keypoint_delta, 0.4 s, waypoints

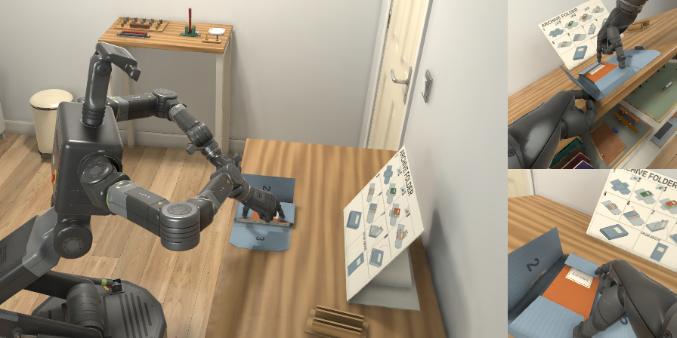R 80 1068 1444, 7 94 34, 100 -4 -9, 72, tips 14 -12 122, 15 106 124, 6 44 75, -10 40 66, -22 39 60. L -32 1104 1608, 10 95 -30, -91 21 35, 0, tips 33 -78 95, 28 -110 121, 5 -40 64, -10 -38 59, -22 -38 55. Base. Camera 1098, 2 53 85, 100 -5 0

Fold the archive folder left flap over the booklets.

R497509502520501497490499498t504504501i500500500m500500499l500500500 L499496493501499501501499501t500500500i501500500m500500500r500500501l500500501 B500500500
